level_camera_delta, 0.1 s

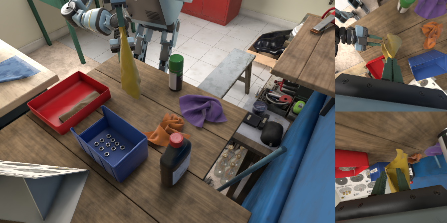R -201 635 848, 16 53 -83, 98 -1 19, 26. L -174 398 783, 0 100 0, 25 0 -97, 1. Base. Camera 750, -1 75 66, 100 1 0

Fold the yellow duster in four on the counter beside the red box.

R501503496500500500500 L500500500500500500499 B500500500
